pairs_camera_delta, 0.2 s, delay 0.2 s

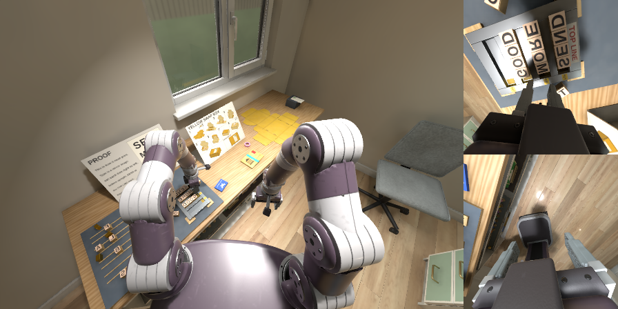R 147 229 701, 0 67 74, 100 6 -5, 94. L -202 186 880, 0 67 74, -33 -70 63, 31. Base. Camera 853, 0 -67 -74

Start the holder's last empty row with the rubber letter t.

R: position x=+0 y=+0 z=+0 | L: position x=+2 y=-38 z=+37 rotation rx=+0.1 ry=+22.8 rz=+25.5 | base forward=+0 left=+0 turn_left=+0.0
